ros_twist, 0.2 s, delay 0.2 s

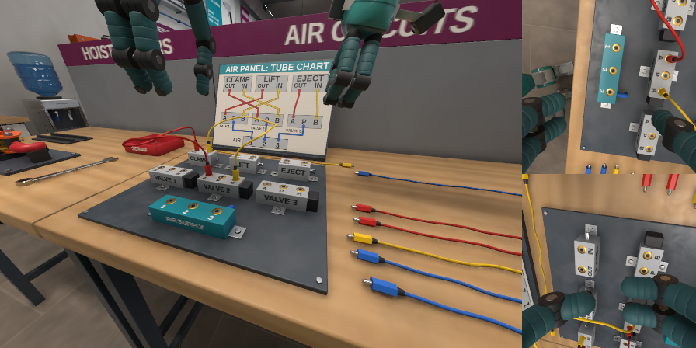R 515 -118 1041, 24 14 -96, -96 18 -21, 19, tips 0 -19 129, 12 17 130, -12 18 130. L 431 93 1071, -2 9 -100, 97 -23 -4, 73, tips 0 45 145, 12 -44 146, -12 -45 147. Base. Head 0 26. Camera 200 0 1061, 90 0 -43, 0 -100 0

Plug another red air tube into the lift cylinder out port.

right_twist: {linear: {x: 0.001, y: -0.222, z: 0.022}, angular: {x: -0.29, y: 0.19, z: 0.65}}
right_gripper: {position: 0.020}
right_thumb: {thumb_x: 0.000, thumb_y: 0.000, thumb_z: 0.000}
right_index: {index_x: 0.000, index_y: 0.000, index_z: 0.000}
right_middle: {middle_x: 0.000, middle_y: 0.000, middle_z: 0.000}
left_twist: {linear: {x: 0.000, y: 0.000, z: 0.000}, angular: {x: 0.00, y: 0.00, z: 0.00}}
left_gripper: {position: 0.072}
left_thumb: {thumb_x: 0.000, thumb_y: 0.000, thumb_z: 0.000}
left_index: {index_x: 0.000, index_y: 0.000, index_z: 0.000}
left_middle: {middle_x: 0.000, middle_y: 0.000, middle_z: 0.000}
cmd_vel: {linear: {x: 0.000, y: 0.000}, angular: {z: 0.00}}
head: {pan: 0.00, tilt: 0.00}
